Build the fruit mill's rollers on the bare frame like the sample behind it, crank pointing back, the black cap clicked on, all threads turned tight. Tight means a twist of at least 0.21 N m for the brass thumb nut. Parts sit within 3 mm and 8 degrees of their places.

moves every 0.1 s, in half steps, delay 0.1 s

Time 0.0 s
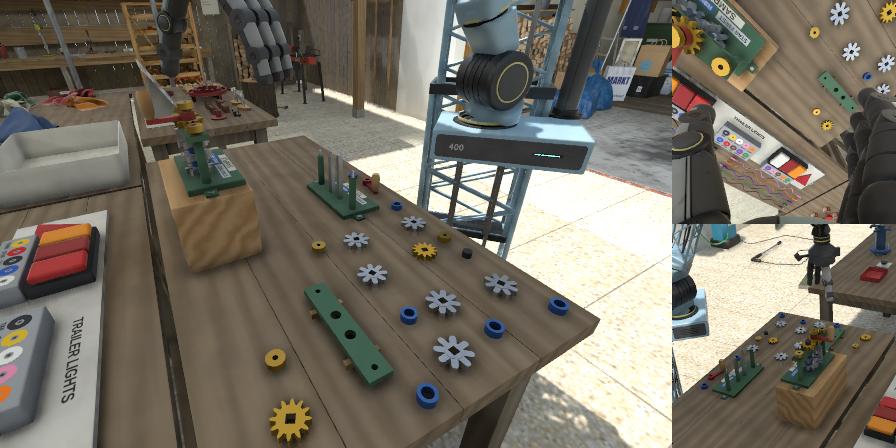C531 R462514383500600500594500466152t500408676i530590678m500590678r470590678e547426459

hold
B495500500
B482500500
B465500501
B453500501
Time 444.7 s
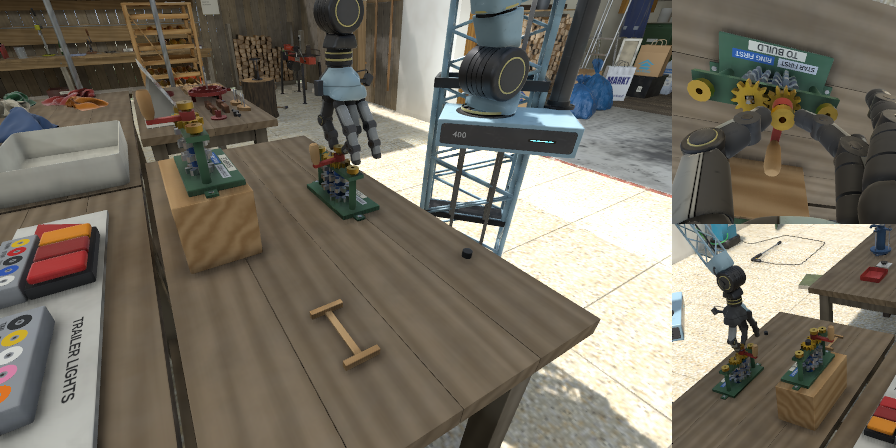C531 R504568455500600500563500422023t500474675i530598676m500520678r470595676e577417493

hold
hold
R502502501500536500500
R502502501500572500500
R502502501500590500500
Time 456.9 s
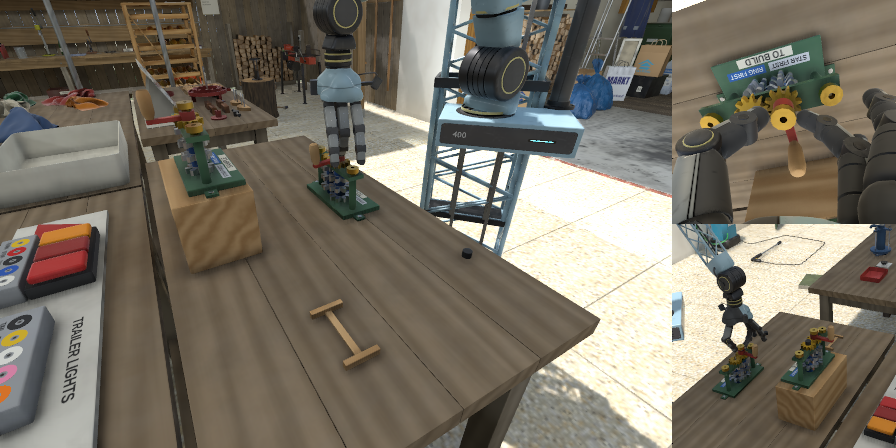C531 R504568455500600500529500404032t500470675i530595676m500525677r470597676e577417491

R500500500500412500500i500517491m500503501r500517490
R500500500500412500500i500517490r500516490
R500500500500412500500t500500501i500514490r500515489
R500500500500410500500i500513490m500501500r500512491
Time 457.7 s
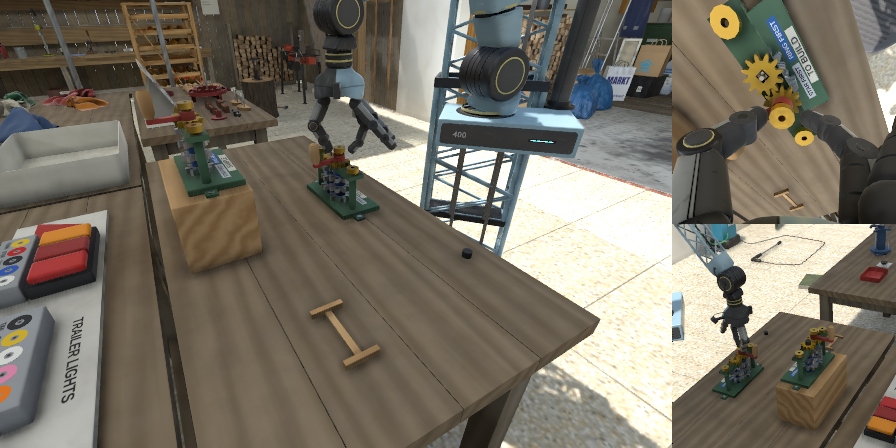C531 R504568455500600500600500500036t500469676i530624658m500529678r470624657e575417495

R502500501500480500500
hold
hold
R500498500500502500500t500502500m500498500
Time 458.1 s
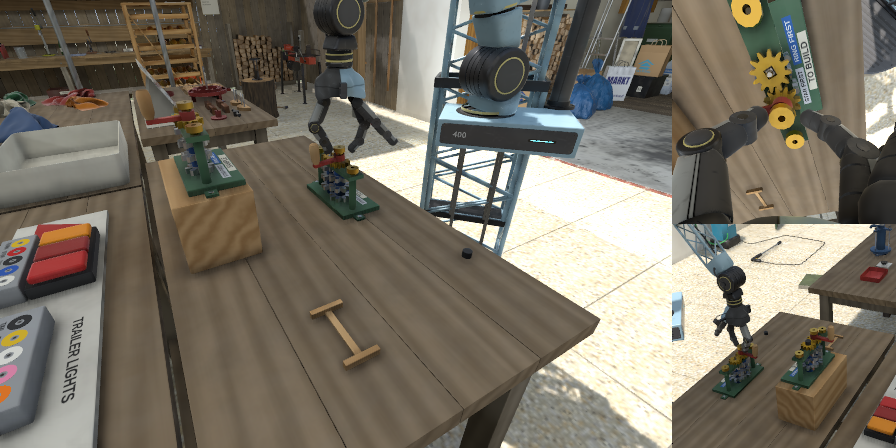C531 R504568455500600500599500516036t500469676i530624657m500529678r470624657e575417496

R500498500500504500500t500506500m500495500
R500500500500506500500
R500500500500506500500t500506500m500495500
Rt500500499m500495500
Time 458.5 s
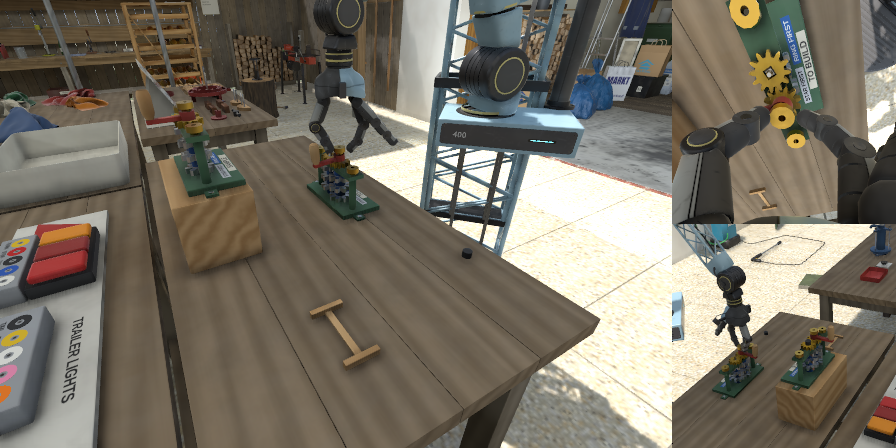C531 R504568455500600500599500513029t500473676i530624657m500525678r470624657e575417496

R502500501500508500500m500495500
R502502501500526500500t500499499m500495500
R500500500500548500500t500503499m500498499
R498500499500568500500t500509498i500496503m500491497r500498502
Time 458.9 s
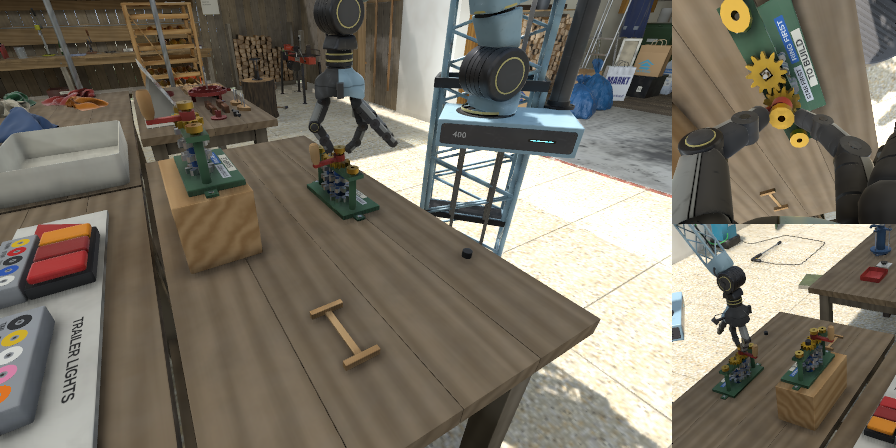C531 R504568455500600500600500500026t500471676i530624657m500521678r470624657e575417495

R498500499500582500500t500514496i500493506m500483493r500494505
R500500500500588500500t500515495i500492506m500480492r500491508
R500500500500588500500i500492506r500492507
R499498502500588500500i500492506r500492506
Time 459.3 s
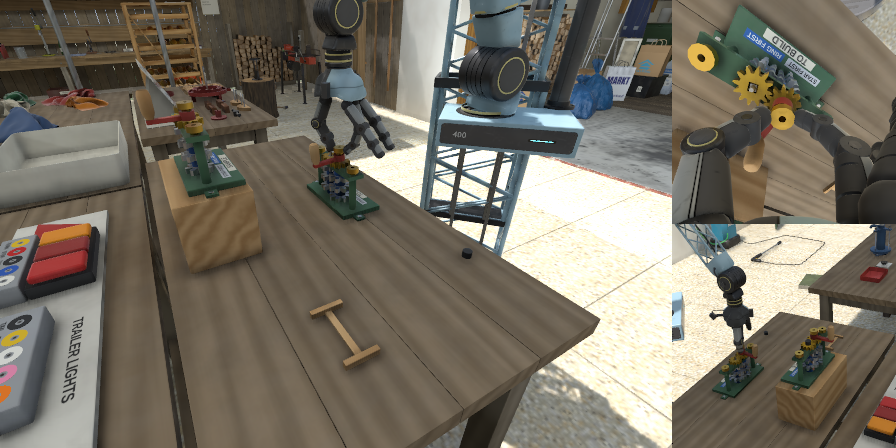C531 R504569455500600500583500445023t500474676i530617663m500520678r470618663e576417493

R501498503500588500500i500492505r500492505
R502498501500588500500i500492505
R501498503500590500500i500492505r500499500
R501500503500590500500i500492505
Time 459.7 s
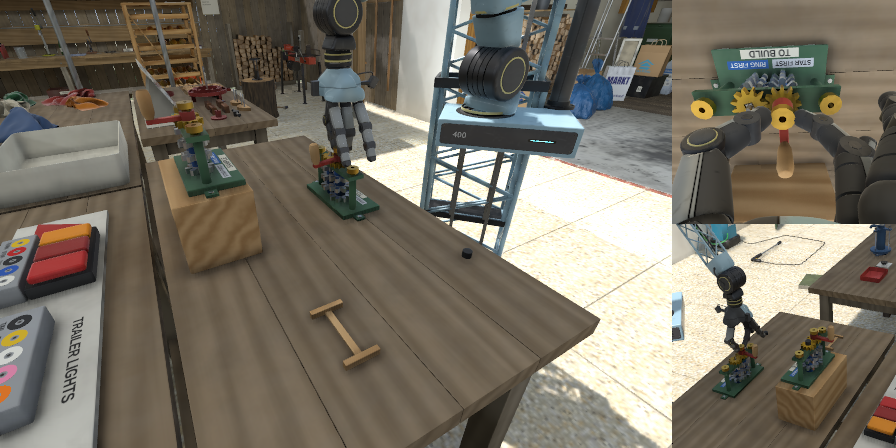C531 R504569455500600500534500406023t500474675i530607670m500520678r470604673e577417491

R501498503500588500500t500513496i500492505m500480492
R501498503500588500500
R502498501500588500500
R502498501500584500500
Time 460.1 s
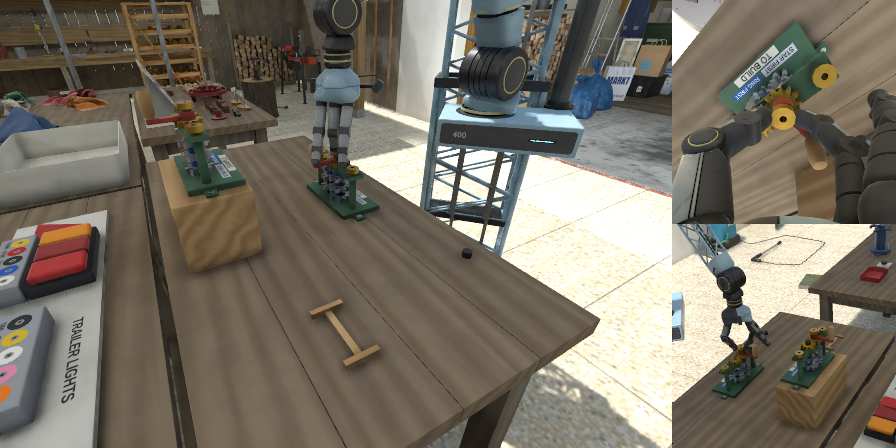C531 R504569455500600500471499404023t500475675i530599675m500521678r470602674e578417489

R502498501500554500500
hold
hold
hold
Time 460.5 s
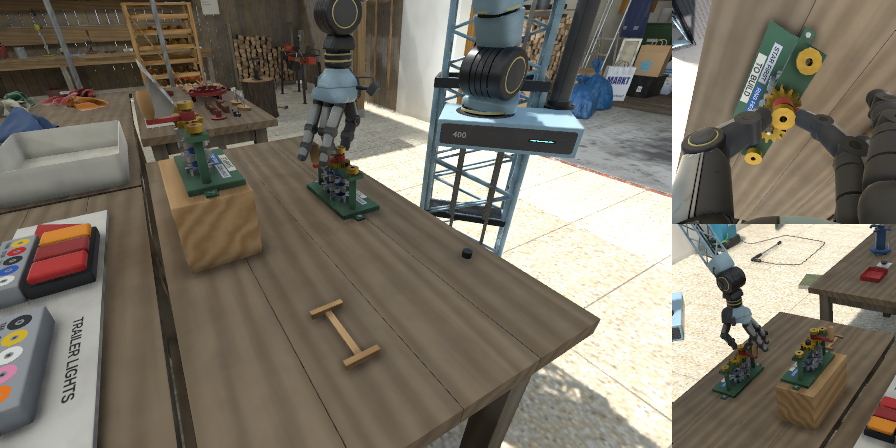C531 R503569455500600499442499418023t500475675i530598675m500521678r470602674e579417488

Rt500506498m500489496r500503498
R502498501501492498500t500500499m500499500r500501500
R502498501501468498500t500499500m500501500
R502500501500444500500r500501499
R502500501500426500500t500499500m500500499
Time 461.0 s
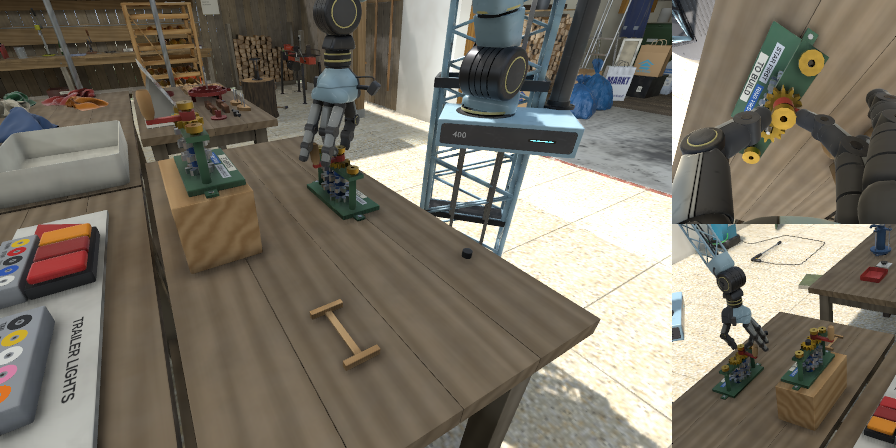C531 R504568455500600500450500414026t500474675i530598675m500523678r470602674e578417488

R502500501500416500500t500498500i500502499m500501500
R500500500500412500500t500495500i500506497m500505499r500506497
R500500500500412500500t500494500i500515491m500506499r500514491
R500500500500412500500i500519487m500505500r500514490
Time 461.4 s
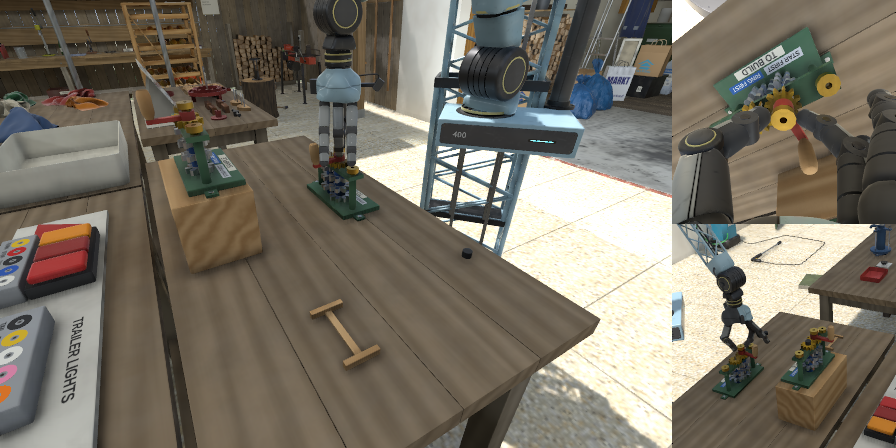C531 R504568455500600500505500400030t500472676i530600674m500525678r470603673e578417490

R501500498500410500500t500499500i500516488m500502500r500510493
R502500501500410500500i500511491r500505496
R500500500500412500500i500507494r500506495
R500500500500412500500
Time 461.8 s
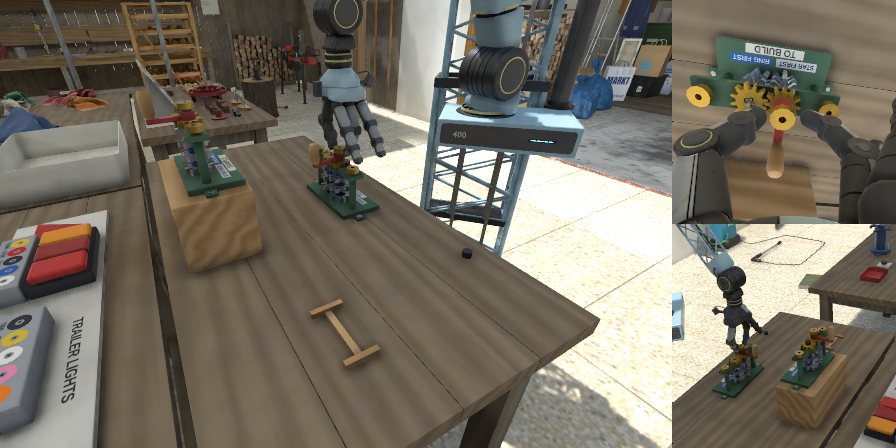C531 R504568455500600500564500423038t500468676i530620661m500529678r470615665e577417492

R501500498500412500500i500503498r500505496e493500516
R502500501500412500500r500505496
R500500500500412500500r500505496
R500500500500418500500r500505495
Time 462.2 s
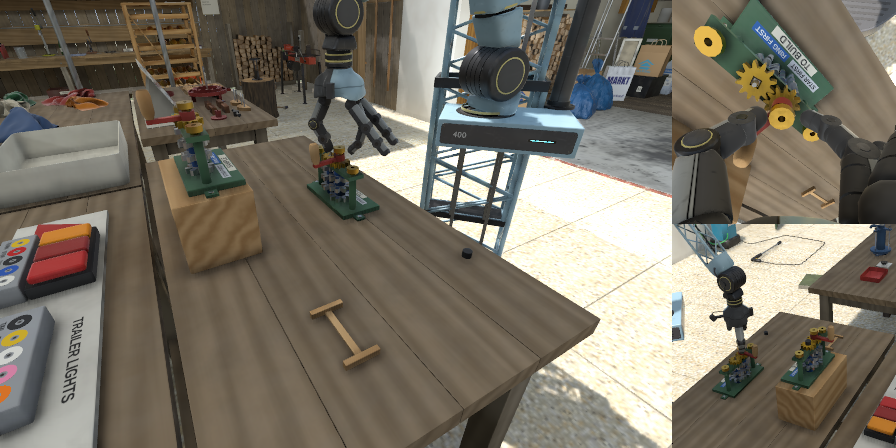C531 R504569455500600500597500476038t500468676i530625657m500529678r470619662e575417495

R500500500500446500500r500504496
Rr500504496
Rr500503497
hold
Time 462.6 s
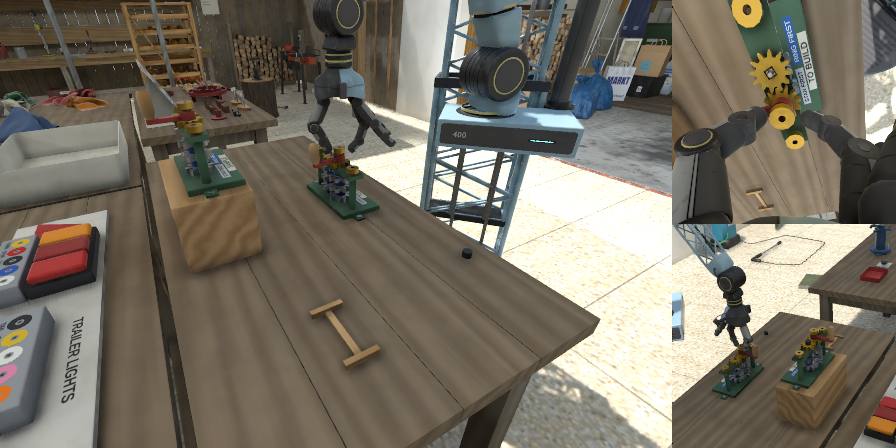C531 R504569455500600500599500516037t500468676i530625657m500529678r470620661e574417496

Rt500501500m500499500r500505496
R500498500500502500500t500504500m500496500
R500498500500504500500
R500500500500506500500t500504500m500496500
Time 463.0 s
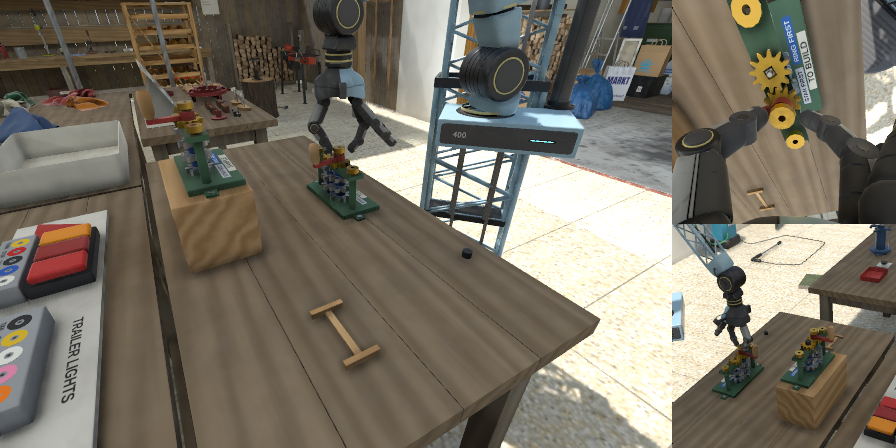C531 R504568455500600500599500515034t500470676i530625657m500527678r470622659e575417496

R500500500500506500500t500504500m500496500
R500500500500504500500t500499500m500496500
R500500500500508500500m500496500
R500500500500526500500m500496500
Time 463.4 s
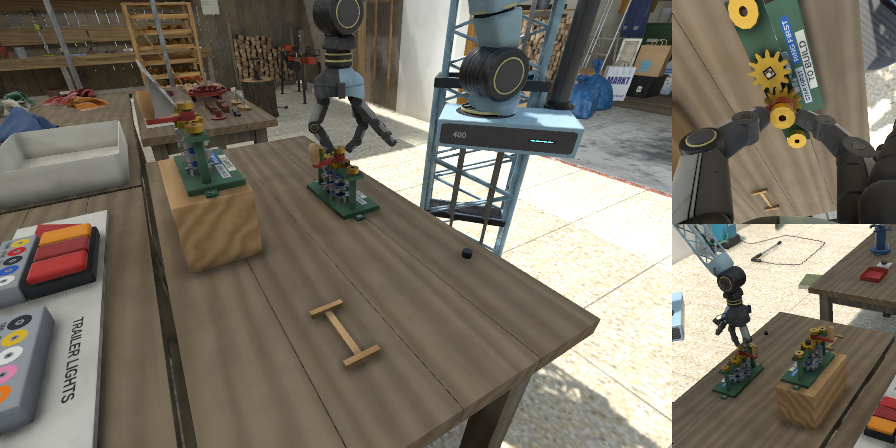C531 R504568455500600500599500511028t500472676i530625657m500523678r470623659e575417496

R500500500500548500500t500501500m500499500
R500500500500568500500t500506499i500498501m500493498r500500499
R500500500500580500500t500511497i500495505m500485494r500496503
R500500500500586500500t500514495i500493506m500481492r500493506
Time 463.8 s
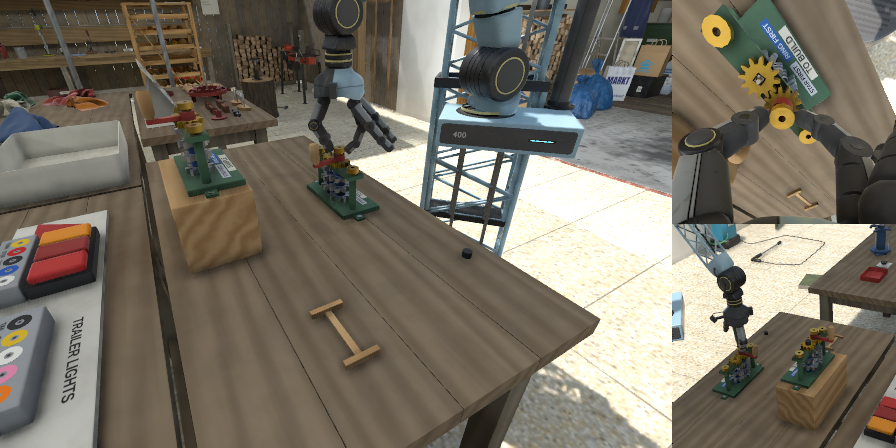C531 R504568455500600500596500473025t500472676i530623659m500521678r470621660e575417495

R500500500499588502500t500512496i500492506r500493505
R500500500500590500500t500513496i500492506m500482493r500495504
R499498502500590500500i500492506r500495503
R499498502500588500500i500492505r500494504
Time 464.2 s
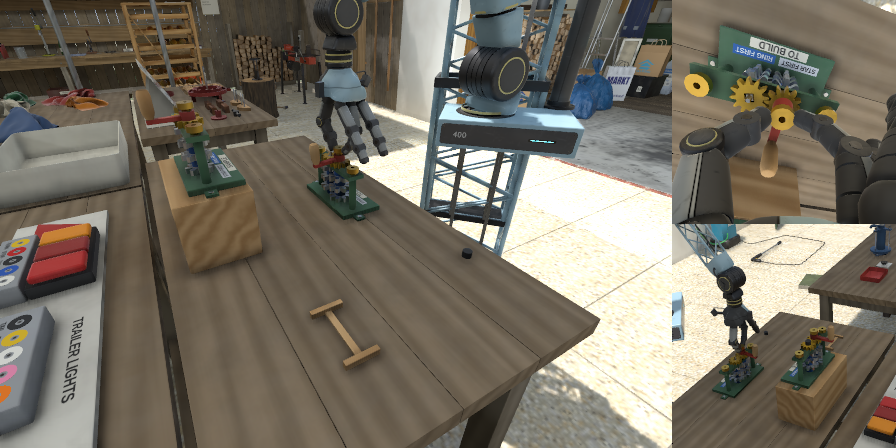C531 R504569455500600500562500421022t500474675i530614666m500520677r470612668e576417493

R501498503500588500500i500492505m500481493
R501500503500588500500i500492505r500494503
R499500502500590500500i500492505
R502498501500590500500t500511496i500493504r500496502
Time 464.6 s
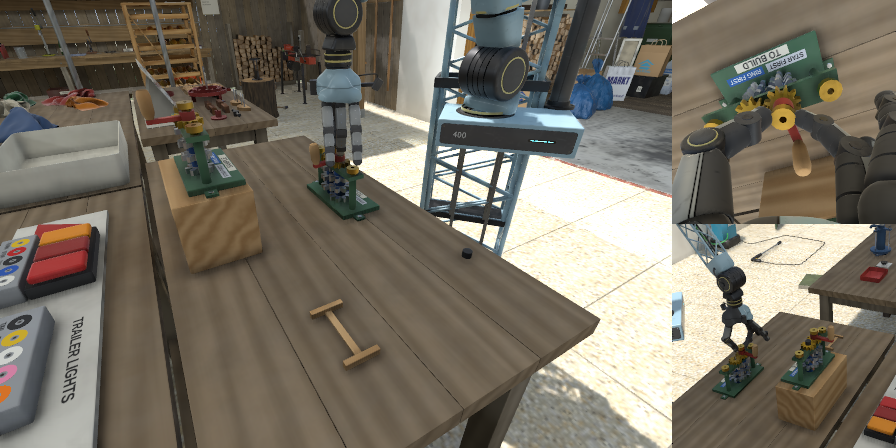C531 R504569455500600500503500400022t500475675i530604672m500521677r470604672e577417491

R502500501501588498500i500496502r500494503
R502500501501582498500
R502498501500554500500i500498500r500495502
hold
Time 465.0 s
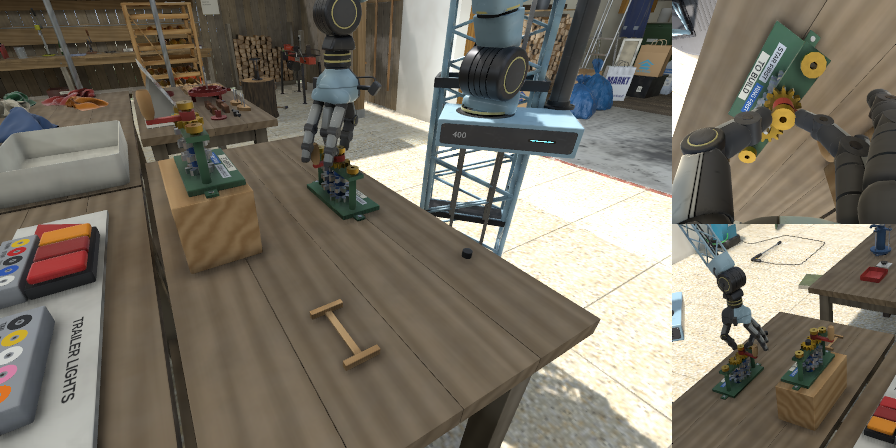C531 R503569455500600500445500416022t500475675i530599675m500521677r470598675e578417489

Ri500497501r500497501
hold
Rt500508498m500485495
Rt500503499i500501500m500495498r500501500
R502500501503492499500t500499500m500501500
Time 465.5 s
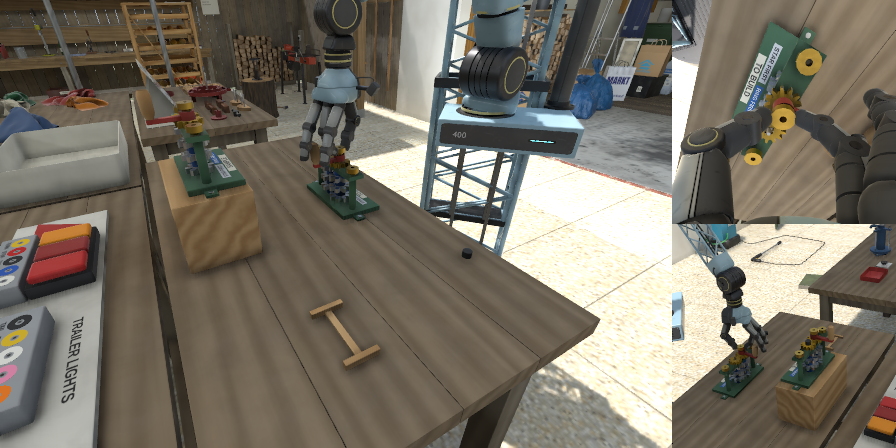C531 R504569455500600499442499418023t500475675i530595676m500521678r470595676e578417489

R502500501503468499500i500501499
R502500501500444500500t500499500
R502500501500426500500t500499500m500500499
R502500501500416500500t500497500m500502500
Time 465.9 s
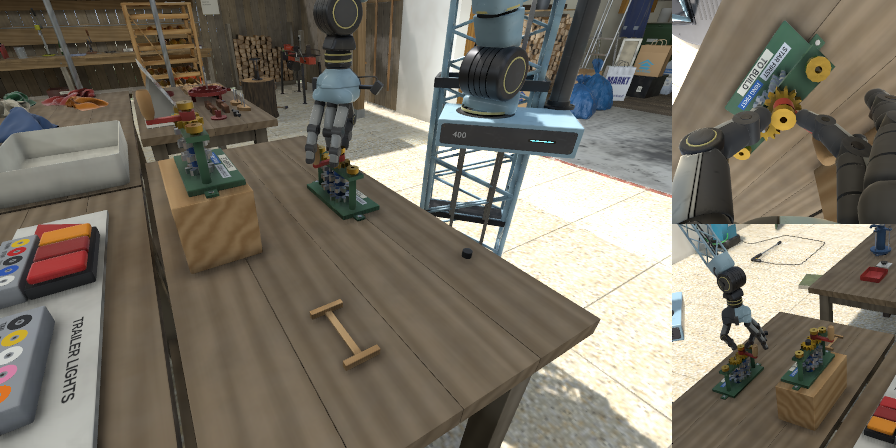C531 R504569455500600500466500406027t500473675i530596675m500524678r470596676e578417489

R500500500500412500500t500495500m500503500
R500500500500412500500t500495500
R500500500500410500500t500498500i500509495m500503500r500509495
R500500500500410500500i500515492m500502500r500517490
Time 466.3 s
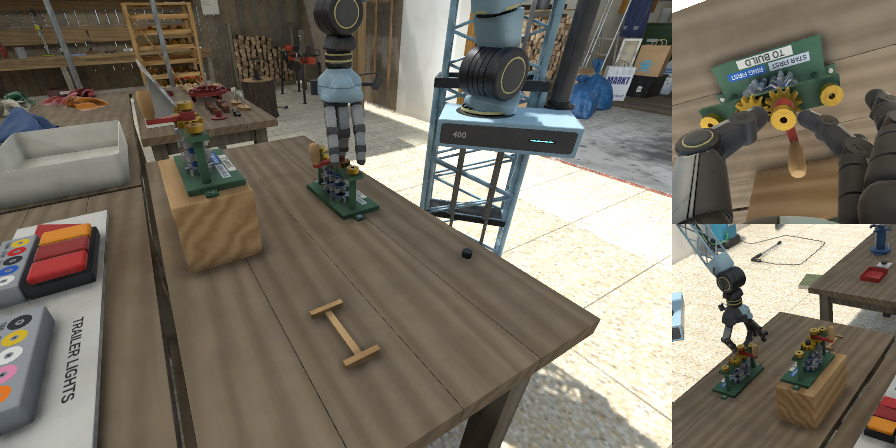C531 R504569455500600500528500404034t500469675i530597675m500527678r470597676e577417491

R500500500500412500500i500521487m500502500r500518489
R500500500500412500500i500517489r500516489
R501500498500412500500i500511492r500512491
R502500501500412500500i500507495r500509493
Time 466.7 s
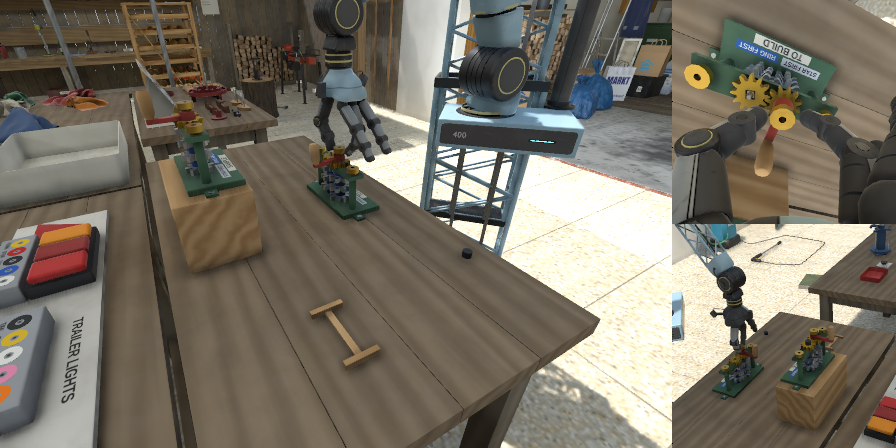C531 R504569455500600500580500440037t500469675i530620661m500529678r470617663e576417493

R502500501500412500500
R500500500500412500500i500502498r500502498
R500500500500416500500
R500498500500446500500i500503497r500501499
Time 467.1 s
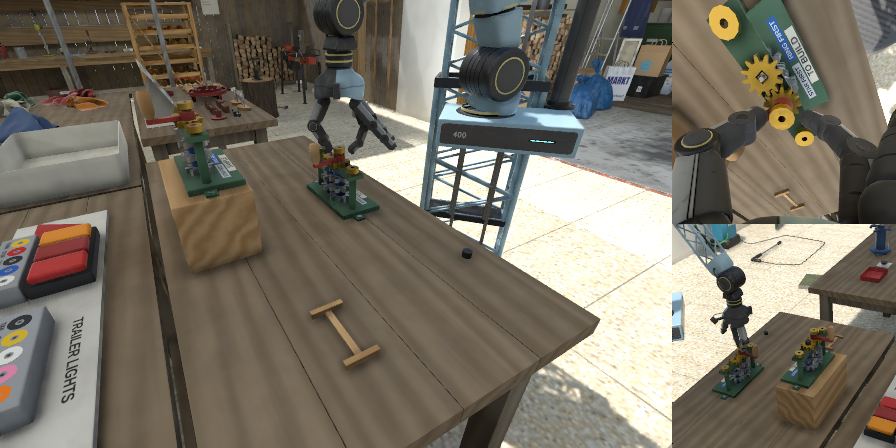C531 R504569455500600500600500499037t500469675i530622659m500529678r470623658e575417495

Rr500504497
R500500500500498500500
Rr500502498
R500500500
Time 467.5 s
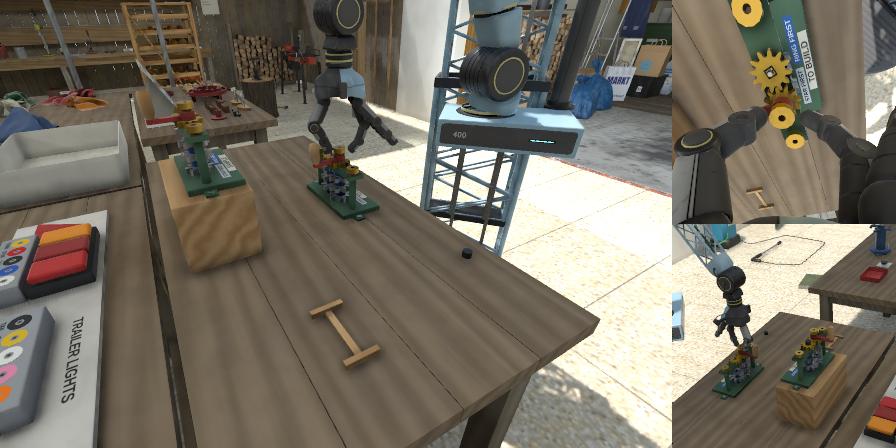C531 R504569455500600500599500516037t500469675i530622659m500529678r470625657e575417496

Rt500501500i500503497m500499500
R500500500500502500500t500504500m500495500
R500500500500504500500
R500500500500506500500t500504500i500503497m500495500
R500500500500506500500t500504500m500495500
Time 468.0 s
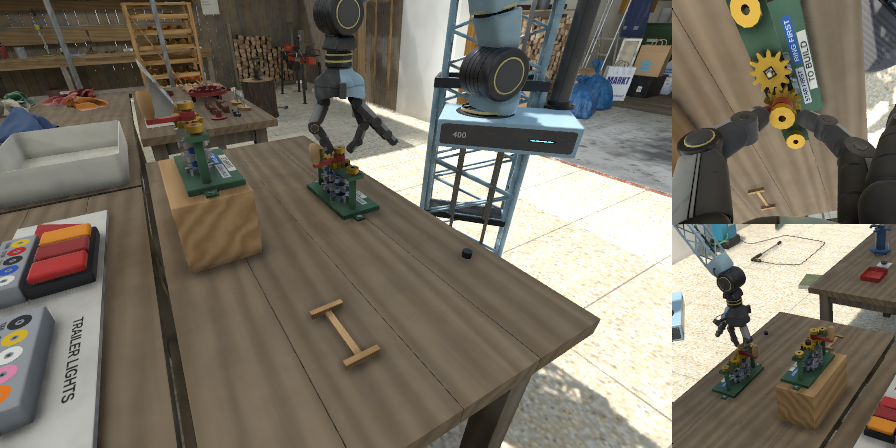C531 R504569455500600500599500514030t500472675i530621660m500525678r470625656e575417496

R500500500500504500500t500499500m500495500
R500500500500508500500m500495500
R502500501500526500500t500502500m500497499r500499501
R500500500500548500500t500508498i500501499m500490496r500495505
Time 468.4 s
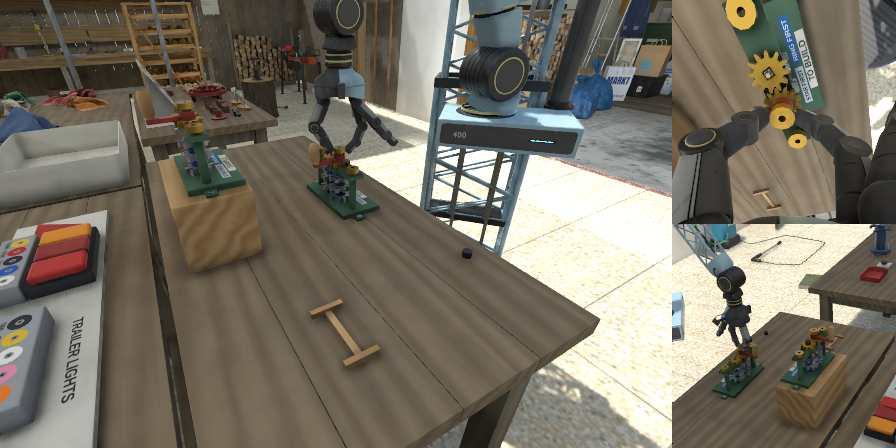C531 R504569455500600500600500508026t500471676i530621660m500521678r470625656e575417496

R500500500500568500500t500513496i500497502m500483493r500493506
R500500500500580500500t500514495i500493505m500481492r500493506
R500498500500586500500t500514496i500493505m500480492r500492506
R500498500500588500500i500496503r500492506
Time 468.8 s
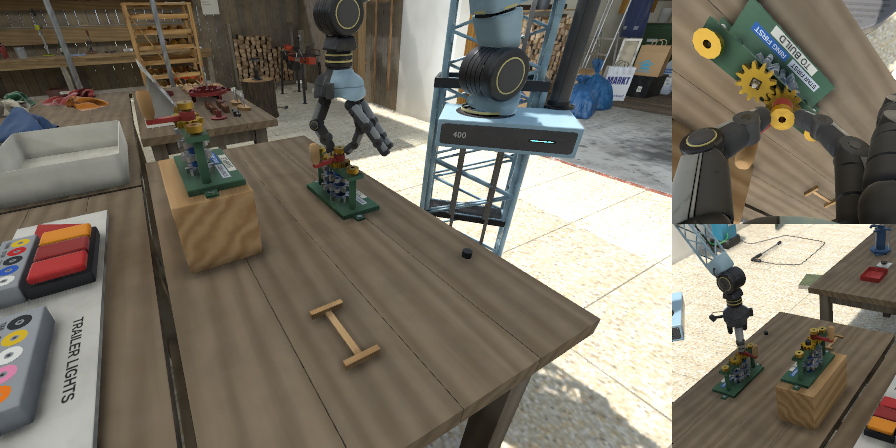C531 R504569455500600500591500459023t500474675i530611668m500520677r470618663e576417494

R499498502500590500500r500492506
R499498502500590500500i500501499r500492505
R499498502500590500500r500492505
R501498503500588500500
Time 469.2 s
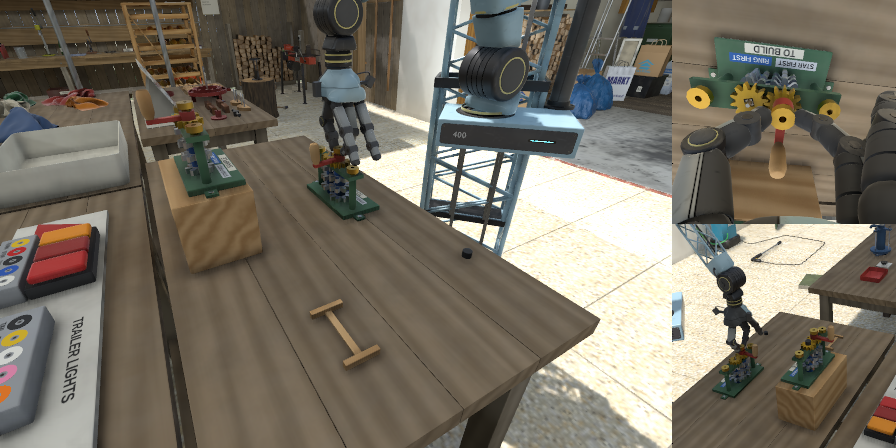C531 R504569455500600500548500412022t500474676i530606671m500520678r470608670e577417492

R501500503500588500500t500512496i500503498m500480492r500493504
R501500503500588500500
R501498503501590498500
R501498503501590498500r500497501
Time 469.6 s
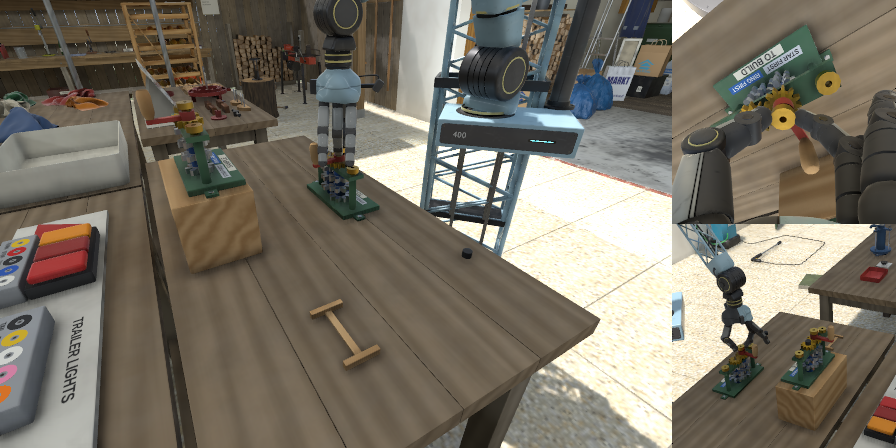C531 R504569455500600500487500401022t500475675i530605672m500521678r470601674e578417490

R501500503500582500500
R502498501500552500500i500503498r500497501
R502498501500520500500m500480492r500496501
hold
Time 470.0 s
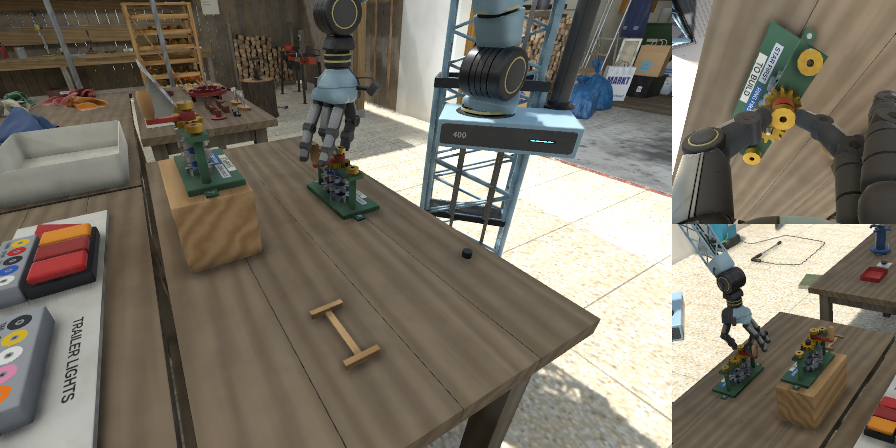C531 R503569455500600500443500418022t500475675i530605672m500521678r470597675e578417488

hold
Rt500509497i500502499m500484494
R502498501500492500500t500503499i500501500m500494498r500501500
R502498501500470500500t500499500m500501500
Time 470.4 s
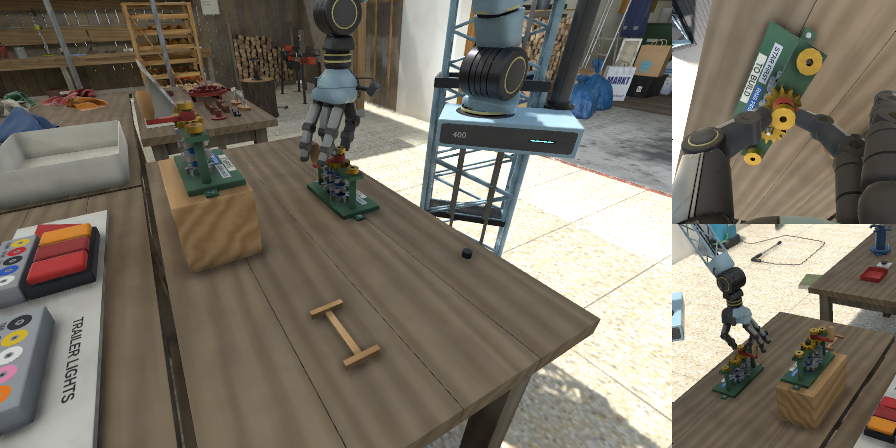C531 R503569455500600499443499418023t500475675i530606672m500521678r470594676e578417488

R502500501502446501500i500499501
R502500501502426501500t500499500
R502500501501416498500t500499500m500500499
R500500500501412498500t500496500i500502499m500502500r500502499
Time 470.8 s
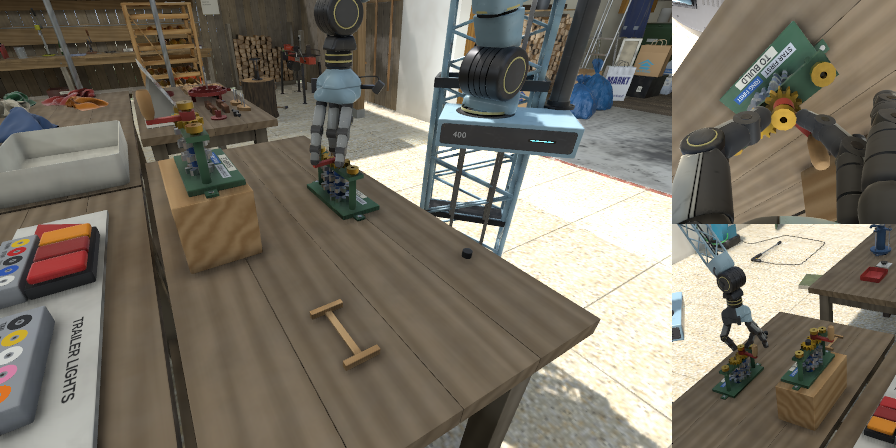C531 R504569455499600500481500402027t500473676i530605672m500524678r470595676e578417489

R500500500500410500500t500493500i500508495m500506500r500511494
R502500501500410500500t500495500i500513491m500506500r500517491
R502498501500412500500t500498500m500504500r500516490
R500500500500412500500i500507495m500501500r500515490
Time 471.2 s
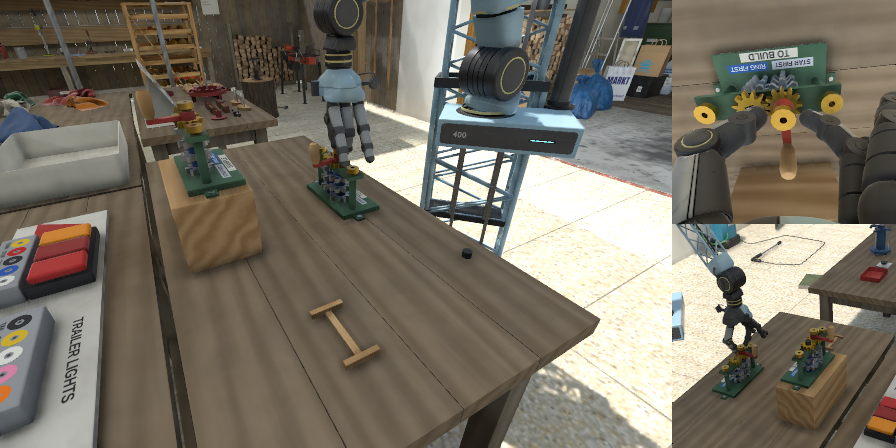C531 R504569455500600500543500410038t500468676i530612667m500529678r470608669e577417491

R501500498500412500500t500501500i500505496r500513490
R500500500500412500500i500505496
R500500500500412500500i500506494r500505496
R500500500500410500500i500506494r500503498
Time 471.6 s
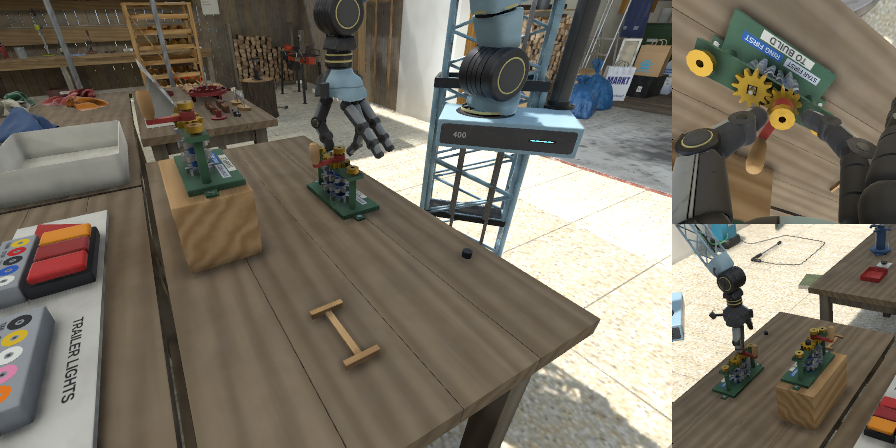C531 R504569455500600500588500453038t500469676i530619662m500530678r470622659e576417493

R500500500500410500500i500505496
R500500500500418500500i500503497
R500500500500448500500i500505496r500501499
hold
